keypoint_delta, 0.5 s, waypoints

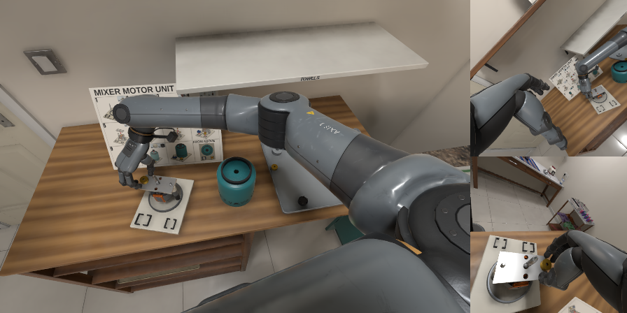R -281 561 333, 0 100 0, -64 0 -77, 32, tips 17 23 123, 26 71 124, 6 71 124, -13 40 66. L -423 103 136, -1 100 0, -1 0 -100, 96, tips 17 13 122, 29 -106 123, 6 -107 125, -18 -107 121. Base. Head -20 54. Camera 1590, 0 80 59, 100 0 0

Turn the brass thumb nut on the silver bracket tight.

R499501500481499497521499500t500506500i500497500m500492500r500500500 L499500500500501499500501499 B500500500
